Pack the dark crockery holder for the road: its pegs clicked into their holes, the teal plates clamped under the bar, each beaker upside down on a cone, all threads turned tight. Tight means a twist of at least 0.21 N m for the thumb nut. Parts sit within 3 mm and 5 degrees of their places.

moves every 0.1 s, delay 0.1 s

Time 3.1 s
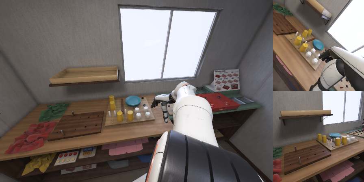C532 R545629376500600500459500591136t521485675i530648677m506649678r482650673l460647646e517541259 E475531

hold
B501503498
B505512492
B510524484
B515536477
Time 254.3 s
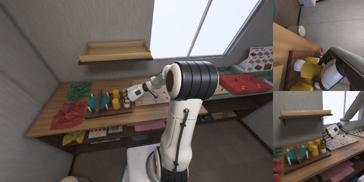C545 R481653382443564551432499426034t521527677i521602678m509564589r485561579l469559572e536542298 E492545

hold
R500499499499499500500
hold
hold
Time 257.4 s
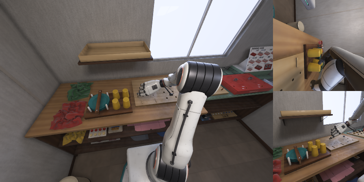C545 R519654400452567557419493441048t521519677i521615678m509562605r486558591l470556584e549548307 E492545

R544510529499508499500
R545510529499508498500
R545510527499508498500l501500500
R546508527500509498500
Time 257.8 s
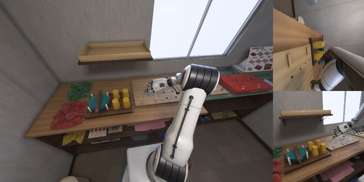C545 R539658413459569560413492451048t521519677i521615678m509562605r486558593l469556585e558555316 E492545

R546507526500509498500
R547507525500508498500
R548508525499508498500i500499500
R547507525499508498500
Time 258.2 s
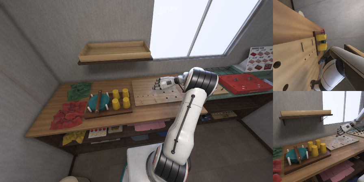C545 R560662424467571563408492461048t521519677i521615678m509562605r486558593l470556585e567565322 E492545

R547507525500509498500
R547508525500509498500
R547509526500509497500
R546510526500509497500
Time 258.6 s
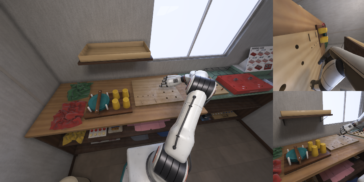C545 R581665435476573564404493472048t521519677i521614678m509562605r486558593l470556585e576577327 E492545

R543511525500509497500
R532511520500508497500
R521509514500506498500
R510505507
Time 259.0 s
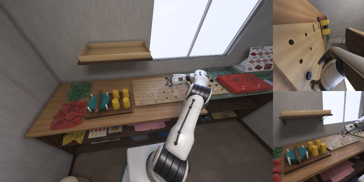C545 R599670445485575565402496483048t521519677i521614678m509562605r486558593l470556585e583593332 E492545

hold
hold
R499499500501501499500
hold
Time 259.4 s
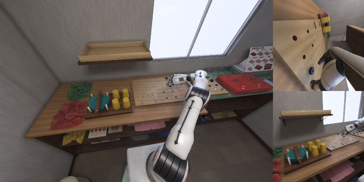C545 R602672447487575565401496485048t521519677i521614678m509562605r486558593l470556585e584597333 E492545

hold
hold
hold
R498498499
hold
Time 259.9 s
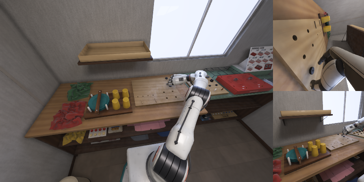C545 R602672447488575566401497486048t521519677i521614678m509562605r486558593l470556585e584596332 E492545

hold
hold
R499505498t500505500i500495500
R499511498
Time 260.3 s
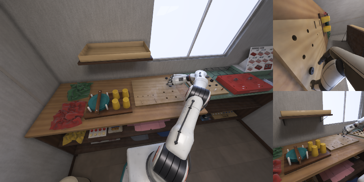C545 R602672447488575566401497486048t521519677i521614678m509562605r486558593l470556585e584596332 E492545

R499513498t500505500i500494500
R499511498t500504500i500493500
R499506498t500504500i500493500
R499501499t500504500i500493500
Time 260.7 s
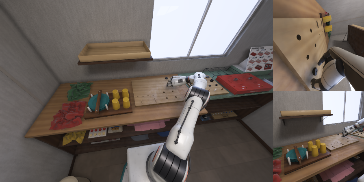C545 R602677447488575566401497486039t521524677i521607679m509562605r486558593l470556585e584598333 E492545

Rt501505500i500493500
Rt500505500i500493500
Rt501505500i500493500
Rt501505500i500492499
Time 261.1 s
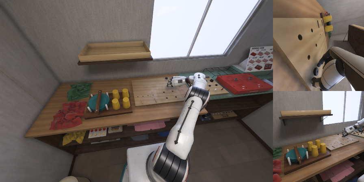C545 R602678447488575566401497486030t521529677i521599679m509562605r486558593l470556585e584598333 E492545

Rt501505500i500492500
Rt500505500i500493500
Rt500506500i500494500
Rt501506500i501493500
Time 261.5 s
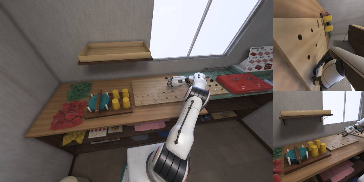C545 R602678447488575566401497486020t521534677i522590679m509562605r486558593l470556585e584598333 E492545

Rt501506500i501493500
Rt501506499i501494498
Rt501515496i502485494m500500496r500500497l500500497
Rt502519495i503482493r500500496l501500496
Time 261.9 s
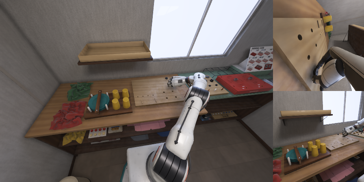C545 R602677447488575566401497486015t521537677i522586679m509562605r486558593l470556585e584598333 E492545

Rt501512497i501489497m500500495r500500496
Rm500500495r500500496l501501496
Rr500500496
Ri502488496m500500496r500501496l501501497
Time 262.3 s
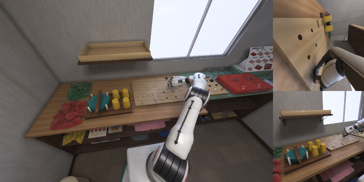C545 R602678447488575566401497486014t521538677i522586679m509562600r486557589l470556580e584598333 E492545

Rm500500496r500501496l500501497
hold
Rm500500496r499501496l500501497
Rm500500496r499501496l500501497
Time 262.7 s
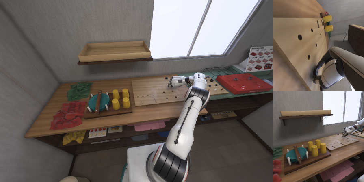C545 R602678447488575566401497486015t521538677i522585678m509563595r486558584l470558576e584598333 E492545

hold
Rm500501497r500502498l500501498
hold
R499498499
R496494498
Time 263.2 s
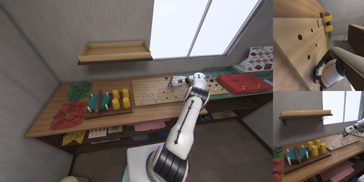C545 R602678447488575566401497486015t521538677i522585678m509564590r486560580l469559573e584598333 E492545

R491488497501499499500
R477485495501498499500
R462486493500497500500
R452488491499496500500t502513497i502488496r499501499
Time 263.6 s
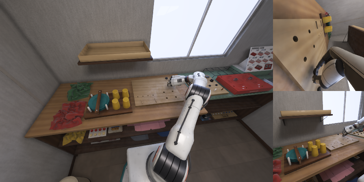C545 R597674446488574566401498484015t521538677i522585678m509564590r486560580l469559572e581591332 E492545

R447488490499495500500t502516496i502486495
R447488489500495500500t502518495i503483494
R446489489500495501500t501521494i503481493
R447489490499495501500t502522494i504478492
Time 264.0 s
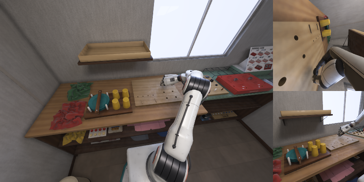C545 R575669443484574565402498478015t521539676i522585678m509564590r485561579l469559572e571576329 E492545

R447490491499495501500t502525493i504476491
R447490490500495500500m500500499
R446490490500495500500t502521494i503478492
R447490491500496501500t501518496i502482494
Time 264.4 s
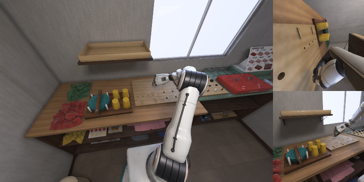C545 R552665439480574564404498472014t521539676i523585678m509564589r485561579l469559572e560567326 E492545

R446491491500496501500t502521495i503479493
R447491490500495501500t502523494i504477492
R446491490500495501500t502525493i504476491
R447492491499496501500
